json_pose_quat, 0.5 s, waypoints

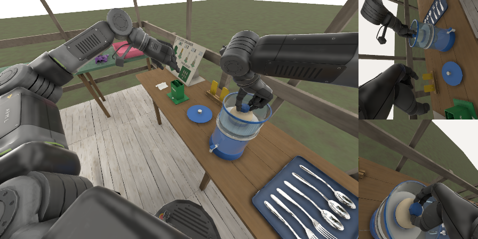R 492 -48 271, 0 0 -100, 56 -83 0, 28, tips 14 24 124, 24 66 125, 6 66 124, -10 43 56, -22 42 51. L 549 288 332, 61 -3 -80, 4 100 0, 45, tips 15 -6 125, 15 -87 126, 6 -44 74, -10 -41 65, -22 -39 60. Base. Head 24 45. Camera 95 36 576, 60 28 -75, 40 -91 -2
{"right": {"position": [0.492, -0.048, 0.271], "rotation": [0.001, 0.956, 0.292, 0.001], "gripper": 0.028, "thumb": [0.014, 0.024, 0.124], "index": [0.024, 0.066, 0.125], "middle": [0.006, 0.066, 0.124], "ring": [-0.010, 0.043, 0.056], "little": [-0.022, 0.042, 0.051]}, "left": {"position": [0.549, 0.288, 0.332], "rotation": [0.320, 0.020, 0.947, -0.008], "gripper": 0.045, "thumb": [0.015, -0.006, 0.125], "index": [0.015, -0.087, 0.126], "middle": [0.006, -0.044, 0.074], "ring": [-0.010, -0.041, 0.065], "little": [-0.022, -0.039, 0.060]}, "base": [0.000, 0.000, 0.000], "head": [0.417, 0.786]}

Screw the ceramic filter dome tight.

{"right": {"position": [0.494, -0.048, 0.271], "rotation": [-0.004, 0.947, 0.323, -0.001], "gripper": 0.032, "thumb": [0.014, 0.021, 0.124], "index": [0.024, 0.069, 0.125], "middle": [0.006, 0.069, 0.125], "ring": [-0.010, 0.043, 0.055], "little": [-0.021, 0.042, 0.051]}, "left": {"position": [0.549, 0.288, 0.331], "index": [0.015, -0.088, 0.126]}, "base": [0.000, 0.000, 0.001]}
